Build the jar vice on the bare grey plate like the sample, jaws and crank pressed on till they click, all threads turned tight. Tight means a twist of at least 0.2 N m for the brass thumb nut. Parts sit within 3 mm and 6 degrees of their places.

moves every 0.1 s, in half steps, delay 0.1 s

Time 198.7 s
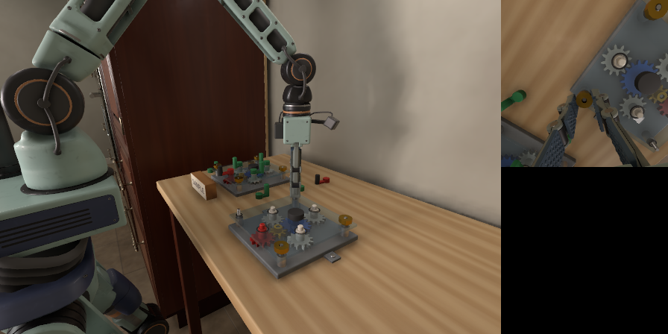C519 R527565404500600501476501403026e463435395

R504500502498610500500
R504498502500610500500
R504498502500612498500
R504498500498610498500
R504498500498610500500
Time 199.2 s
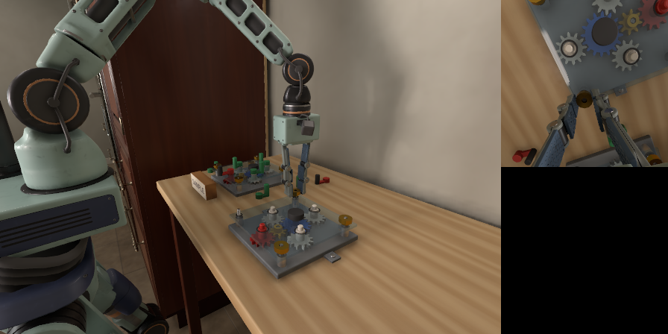C519 R527565404500600501404501472026e460438405

R504498500500610500500
R504498500500608498500
R504498502500592498500
R504498502500572500510
R502498502500540500500
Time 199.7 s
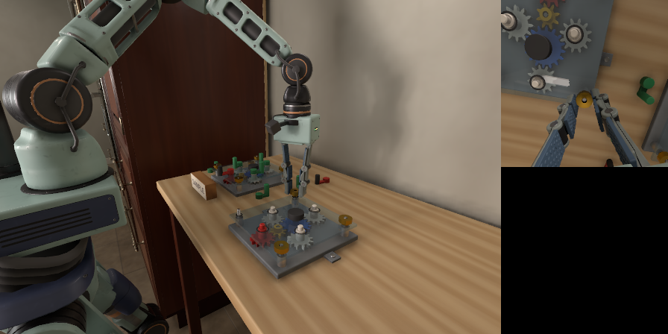C519 R527565404500600501420500560026e458442414

hold
R500500498
hold
hold
hold
R498500500500472500500
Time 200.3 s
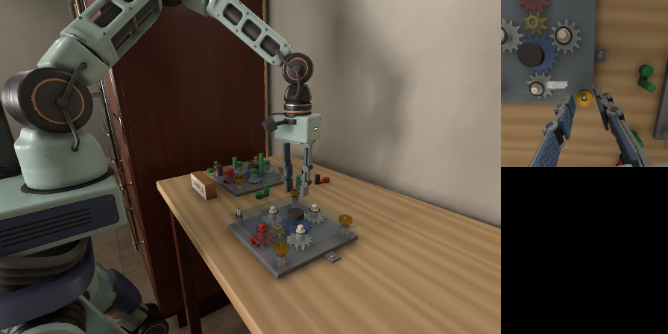C519 R527565404500600501428500569036e457444416

R498500498500440498500
R500500498500414498500
R500500500500394500500
R500500502500386500500
R500500500500384500500e509486468
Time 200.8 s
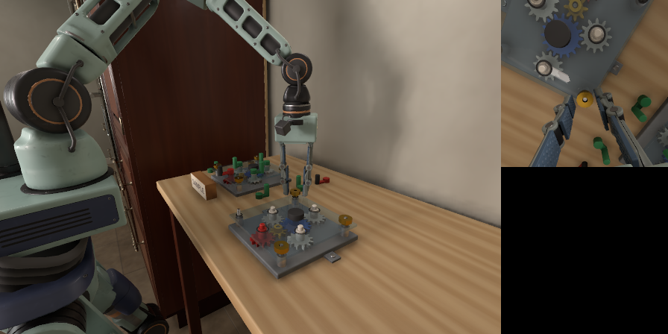C519 R527565404501600501401501516036e459440410

R500500500500384500500
R500502500500384500500
R500500500500386500500
R498500500500384500500
R500500500500384500500
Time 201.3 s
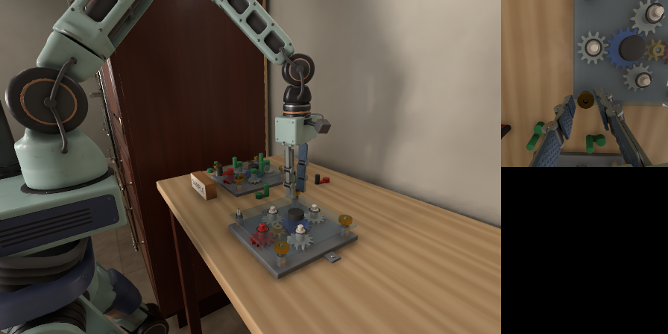C519 R527565404501600501441501419036e461436400

R500500500500386500500
R500500500500384500500
R500500500500384500500
R500500500500384500500
R500500500500386500500
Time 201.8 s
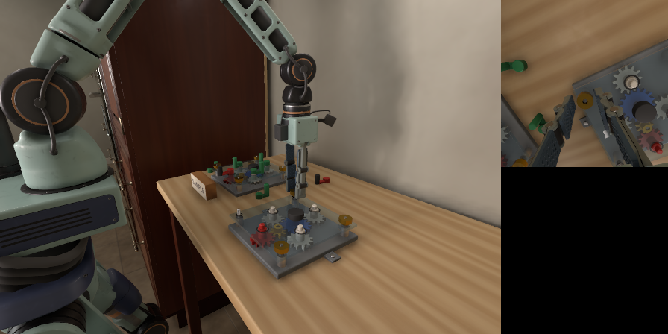C519 R527565404501600501545500410036e465435390

R500500500500386500500
R500500500500386500500
R500500500500384500500
R500500500500384500500
R500500500500386500500
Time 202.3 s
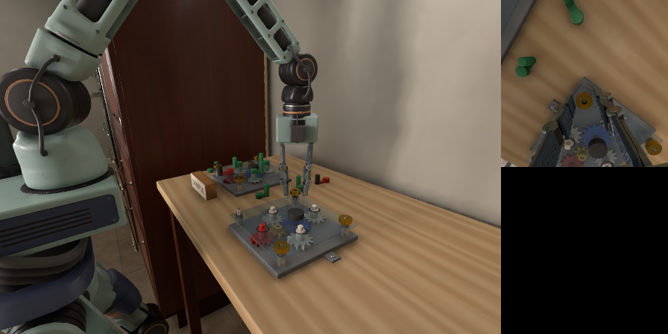C519 R527565404501600501600499499036e468434381

R500500500500386500500
R500500500500386500500
R500500500500386500500
R500502500500386500500e511508472
R500502500500388500500
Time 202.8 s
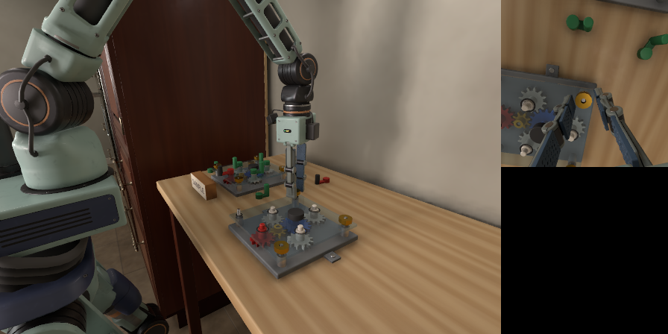C519 R527565404501600500548499588036e471436371

R500500500500404500500
R500500498500426500481
R500500500500458500500
hold
hold
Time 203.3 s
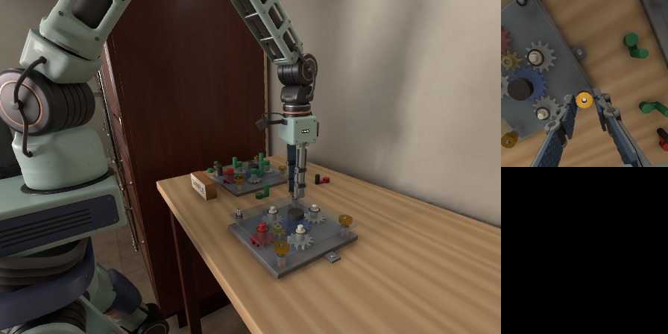C519 R527565404501600500473500596027e473438365

hold
hold
hold
hold
R500500502500528500500
R500500502502562500500
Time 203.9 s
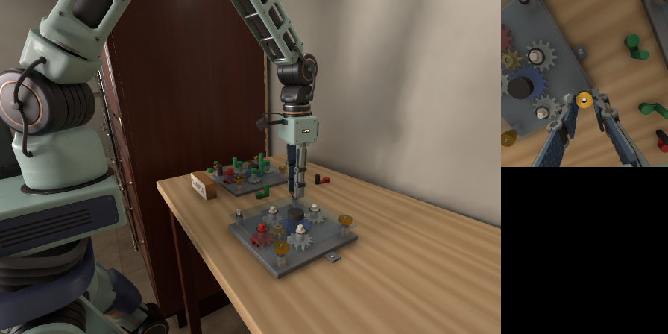C519 R527565404501600500475500597025e473438365

R500500502502588500500
R500500502500604500500
R500500502500614500500
R500500504500616500500
R500500504500616500500
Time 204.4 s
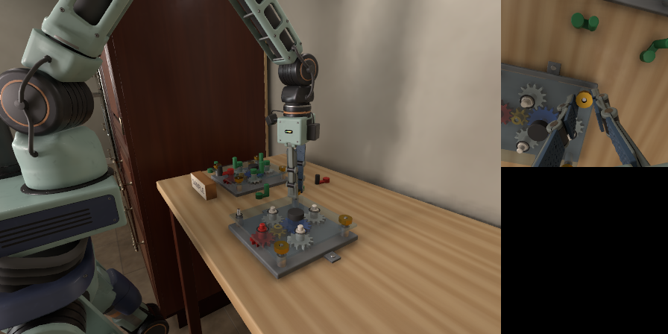C519 R527565404501600500561499579025e471436372

R500500504500618500500
R500500504500618500500
R500500504500616500500
R502498504500616500500
R502498504500616500500
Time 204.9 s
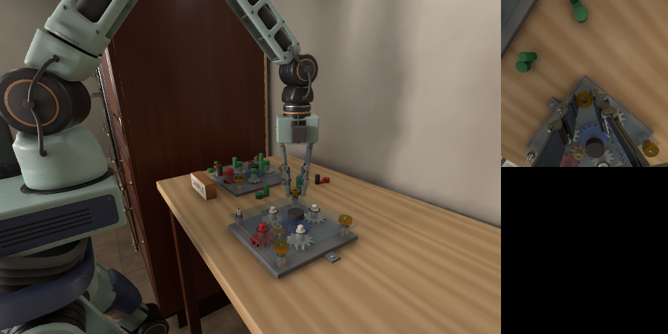C519 R527565404500600500598500482025e468435381

R502498504500616500500
R504498504500616498500
R504498504500618498500
R504498504500616500500
R504498504500618500500
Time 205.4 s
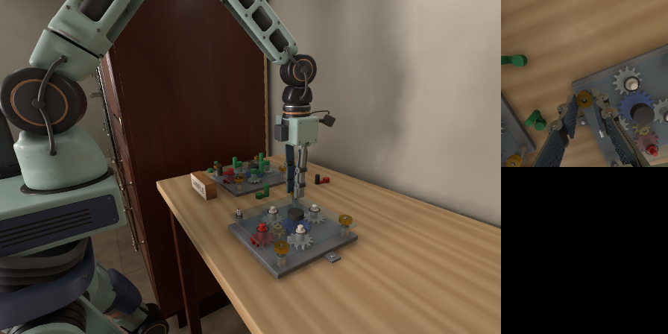C519 R527565404500600501530501405025e465435390

R504498504500616498500e485508544
R504498502498616498500
R504498502498616498500
R504498502500616498500
R504498502500616500500
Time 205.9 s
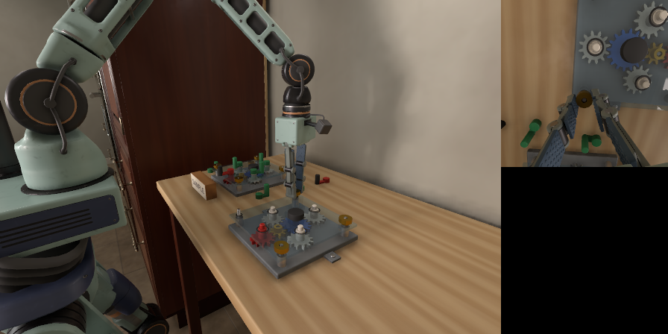C519 R527565404500600501429501429025e461437401

R504498500500618500500
R504498500500618498500
R504496500498616498500
R502496500500612500500
R502496500500598500500
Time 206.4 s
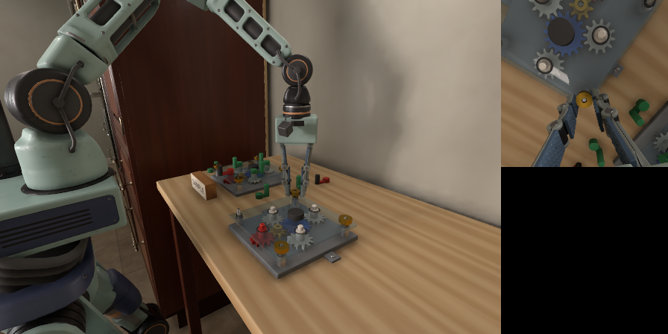C519 R527565404500600501405500530025e458441411

R502496500500574498510
R502496500500544498500
hold
hold
hold
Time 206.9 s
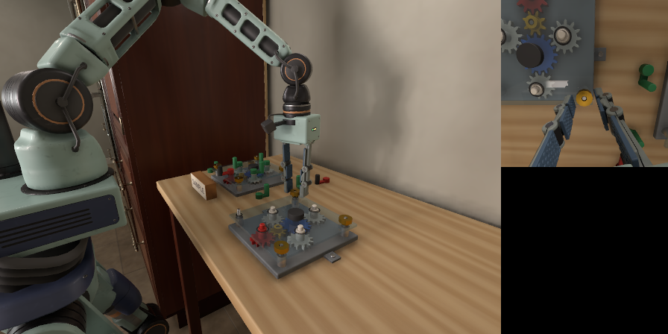C519 R527565404501600501428500570036e457443416

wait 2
R498502500498470502500
R498502500498438502500
R502500500500412500500
R500500500500394500500
R500500500500386500500
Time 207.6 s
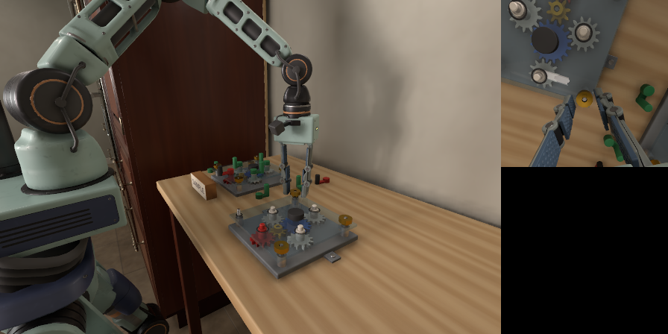C519 R527565404501600500406501535036e458442412

R500500500500384500500
R500500500500386500500
R498500500500386500500
R500500500500386500500
R500500498500384502500e511492470
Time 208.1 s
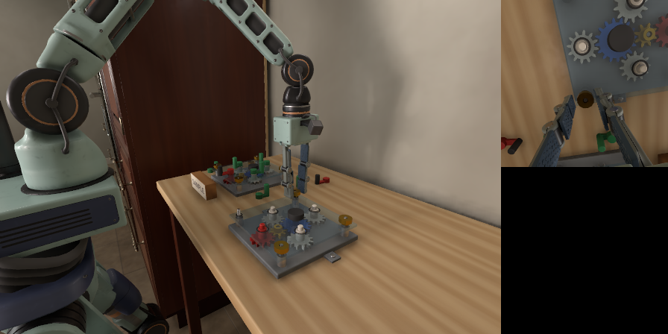C519 R527565404501600500425501434036e461437401

R500500500500384502500
R500500502500384500500
R500500500500386500500
R500500498500386500500
R500500500500386500500
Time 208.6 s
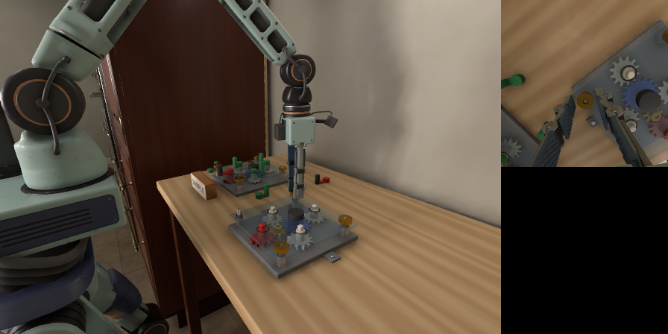C519 R527565404501600500525500403036e464435393

R500500500500384500500
R500500500500386500500
R500500500500386500500
R500500500500386502500
R500500500500384502500
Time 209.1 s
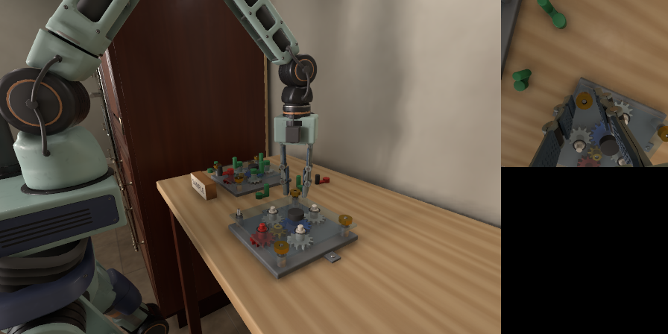C519 R527565404501600501597499476036e467434383

R500500500500386500500
R500500500500384500500
R500500500500384500500
R500502500500386500500
R498502500500384500500
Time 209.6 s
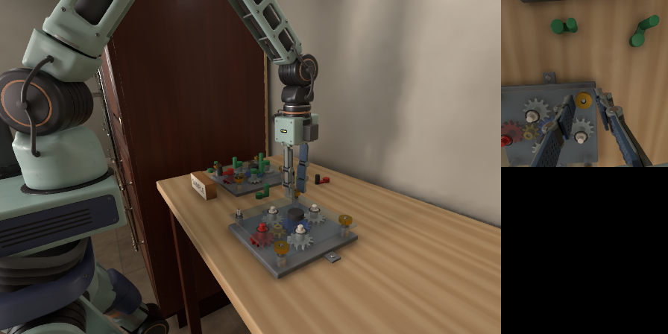C519 R527565404501600500566500575036e470436373

R500500500500388500500
R500500500500406502500
R500500500500428502481
R500500502502460500500
R500500500
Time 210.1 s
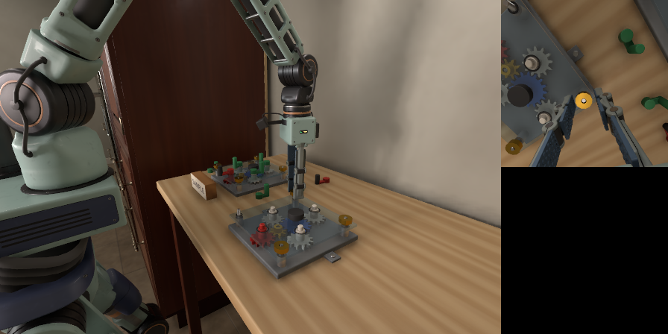C519 R527565404500600500478500598033e473438365

R500500502500498500500
hold
hold
hold
hold
R500500502502530500500
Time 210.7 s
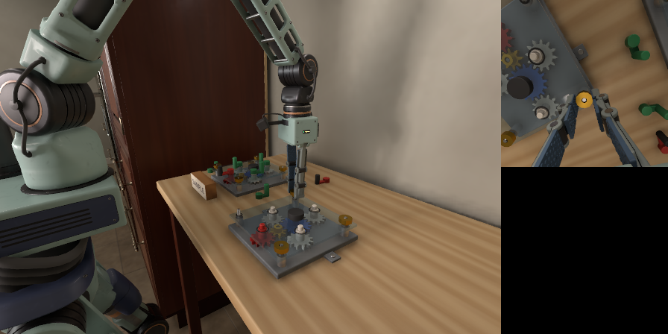C519 R527565404501600500472500596026e473438364

R500500502502562500500
R500500502500588500500
R500500502500608500500
R500500504500616498500
R500498504500616498500e483490546
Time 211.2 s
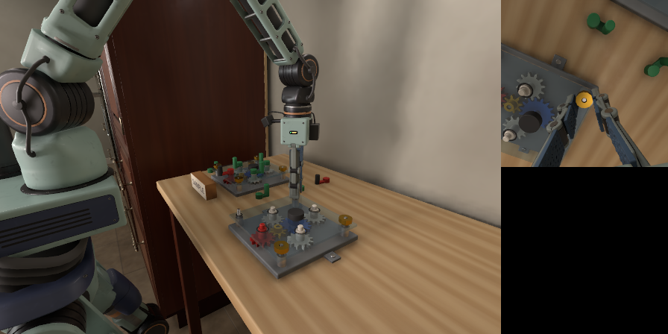C519 R527565404500600500543499590026e472437369

R500498504500616500500
R500498504500614500500
R500498506500616500500
R500498506500616500500
R502498506500616500500
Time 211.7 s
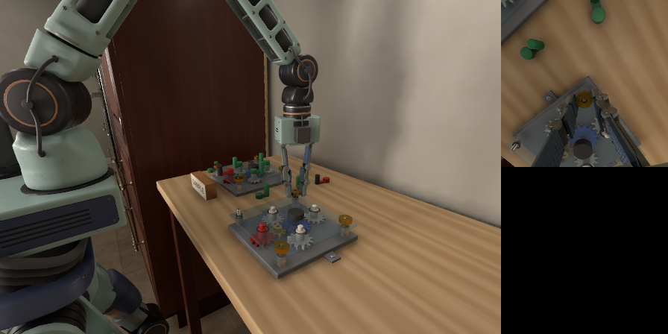C519 R527565404500600500600500503026e468435380

R502498506500616498500
R502498506500618498500
R504498506500616498500
R504498504500616498500
R504498504500616498500
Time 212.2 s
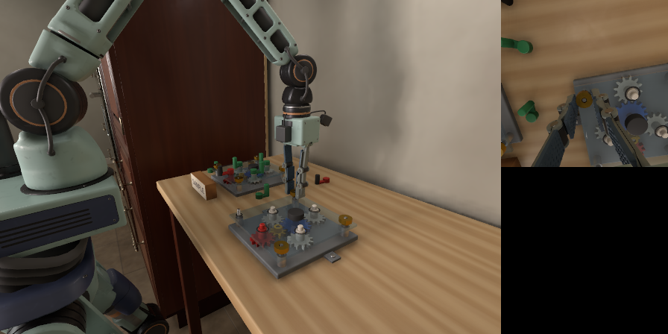C519 R527565404500600500550500413026e465435389

R504498504500618498500
R504498504500616498500
R504498502500614498500
R504498502500616498500
R504498502500618498500
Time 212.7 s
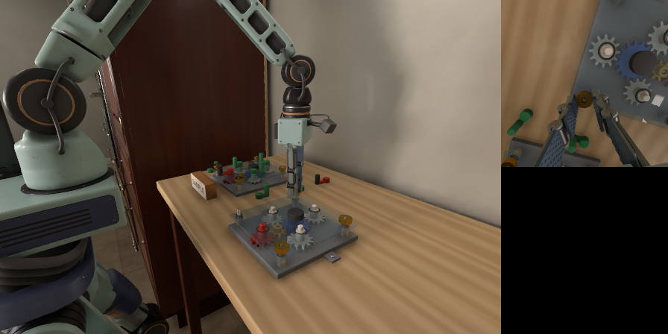C519 R527566404500600501446501416026e462436398

R504496502500616498500
R504496502500616498500
R504496500498618500500e485518548
R504496500498618500500
R502496500500612498500
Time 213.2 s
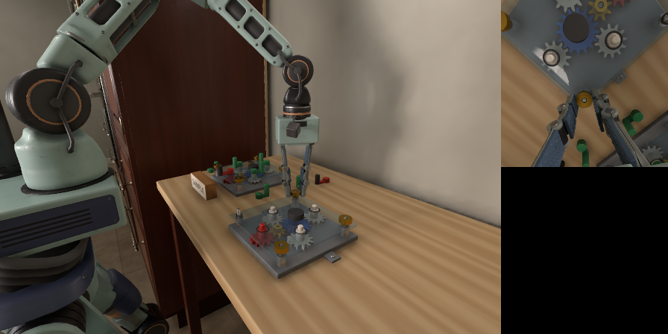C519 R527566404500600501400500509026e459440409

R502496500500598498500
R502496502500574500510
R502496502498542500500
hold
hold
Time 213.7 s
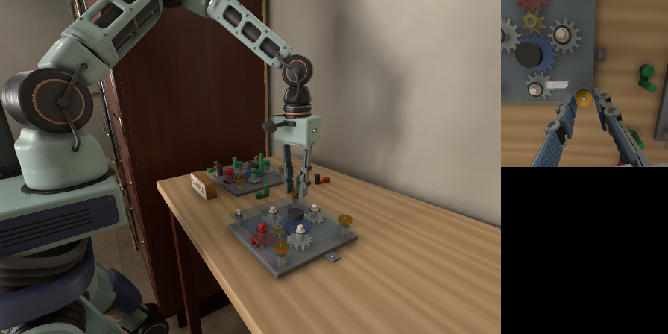C519 R527565405501600501428500570036e457444416

hold
hold
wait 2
R498500498500470500500
R498500498500438500500
R500500498500412500500
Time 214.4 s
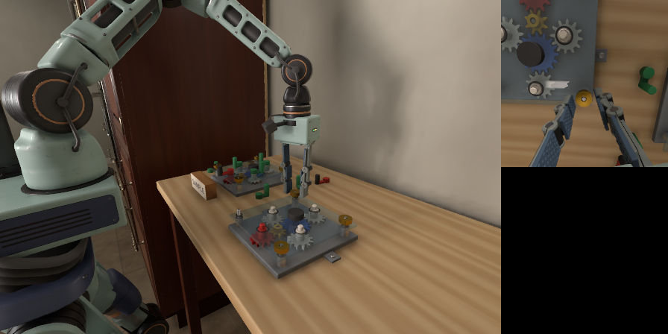C519 R527565404501600500422500563036e457444416

R500500500500396500500
R502500500502386500500
R500500500502384500500
R500500500500384500500
R498500500500384500500
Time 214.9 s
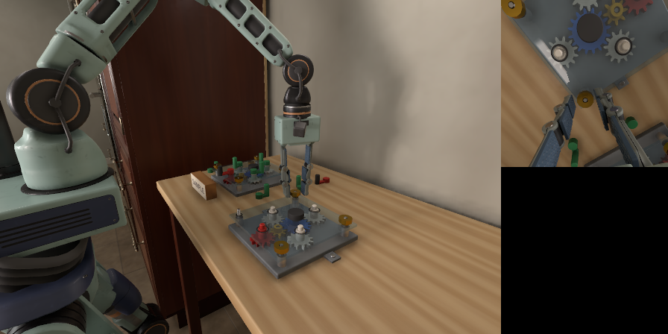C519 R527565404501600501404501472036e460439405

R500500500500384500500
R500500498500386500500
R500500500500386500500
R500500500500384500500e511494472
R500500500500384500500
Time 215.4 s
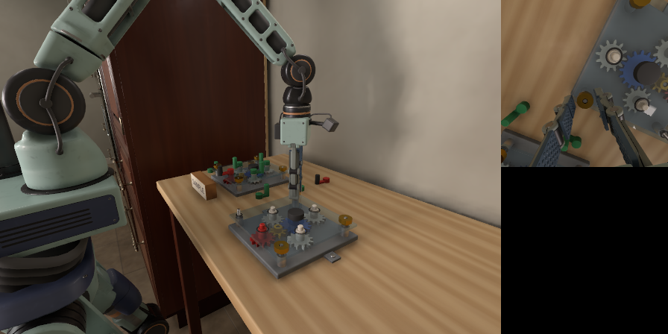C519 R527565404501600501480501402036e463436395

R500500500500384502500
R500500498500384502500
R500500500500384500500
R500500502500386500500
R500500500500386500500
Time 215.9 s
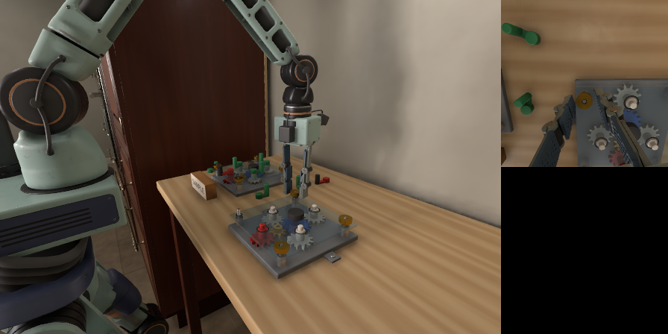C519 R527565404500600500579500438036e466435387

R500500500500384500500
R500500500500384500500
R500500500500384500500
R500500500500386500500
R500500500500384500500
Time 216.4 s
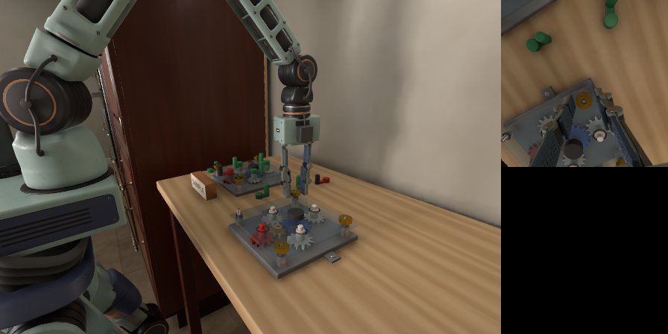C519 R527565404501600500591499541036e469435378

R500500500500386502500
R500502500500386502500
R500502500502388500500
R500500500502404500500
R500500500500428500481
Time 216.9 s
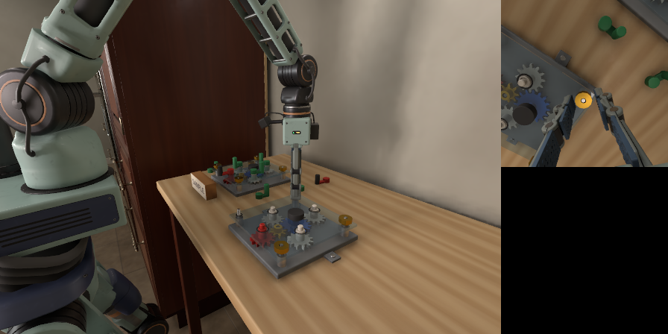C519 R527565404501600500507500600036e472437368

R500500500500460500500
R500500500500486500500
hold
hold
hold
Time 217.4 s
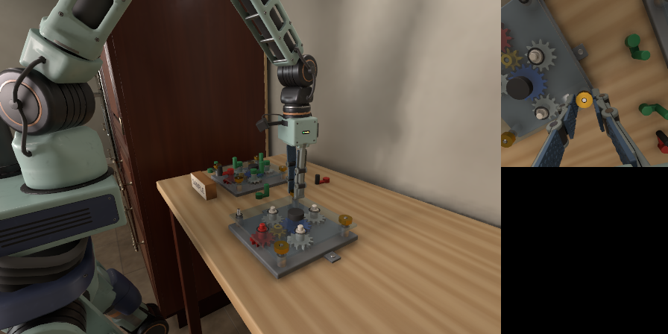C519 R527565404501600500472500596026e473438364

hold
hold
R500500502500530500500
R500498502500562500500
R500498502500588500500
R500498502500606500500e485490540
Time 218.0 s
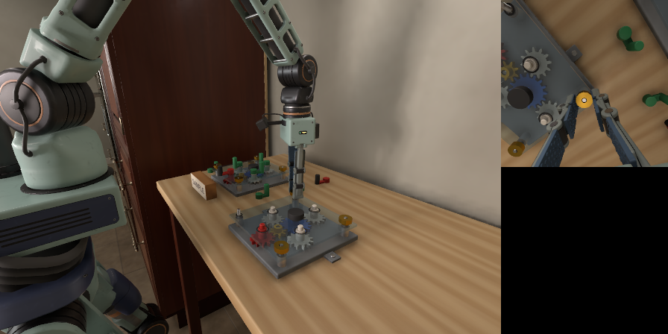C519 R527565404501600500494500600026e473437366

R500498502500614500500
R500498504500614500500
R500498504500614498500
R500498504500618498500
R500498504500616500500
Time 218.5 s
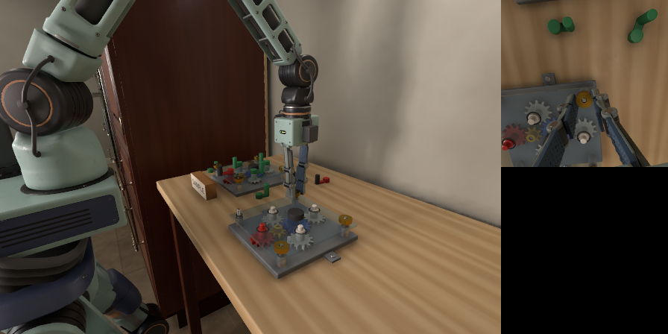C519 R527565404501600500584499555026e469435376

R500498504500614500500
R502498504500616500500
R502498504500616498500
R502498504500618498500
R504498504500616498500
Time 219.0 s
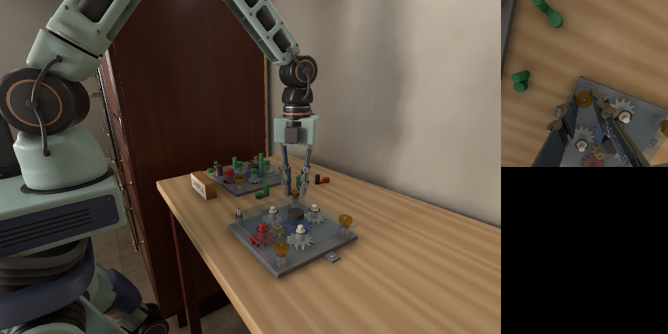C519 R527566404500600500587500451026e466435385

R504498504500614498500
R504498504500616498500
R504498504500616498500
R504498502500616500500
R504498502500616500500
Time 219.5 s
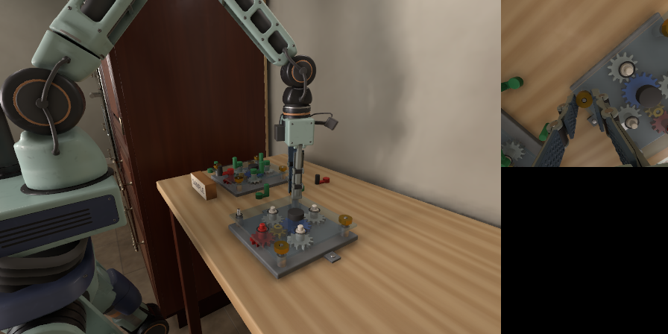C519 R527566404500600501497501400026e464436394

R504498502498616498500
R504498502498616498500e485512548
R504498500498616500500
R504496500500616500500
R504496500500616500500
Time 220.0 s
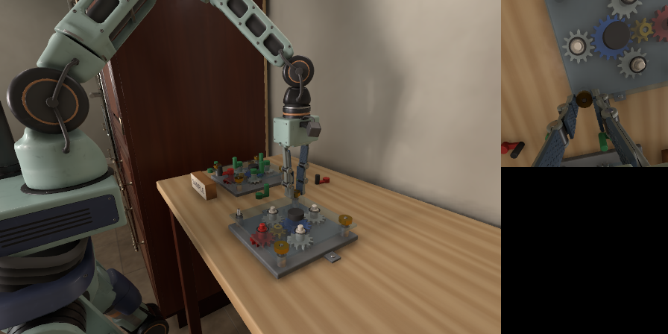C519 R527566404500600501410501456026e461438405

R504496500498616500500
R502496500498612500500
R502496500500596498500
R502496500500572498510
R502496500500542498500
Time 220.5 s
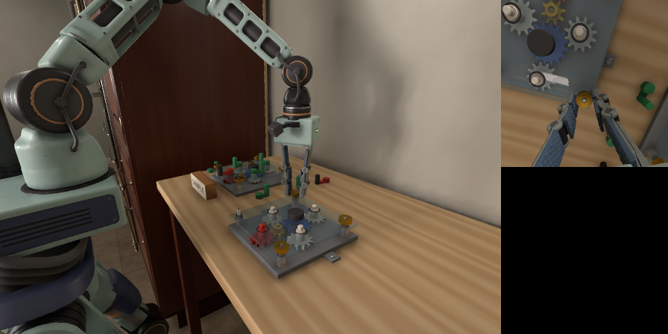C519 R527566404500600501416500555026e458443414

hold
hold
hold
hold
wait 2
R498500500498474502500
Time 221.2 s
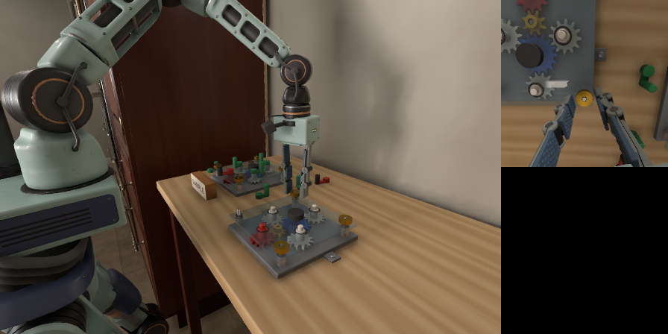C519 R527565404501600501428500569036e457444416

R498500500498444502500
R500500500500420500500
R500500500500404500500
R500500500500396500500
R500500500500396500500
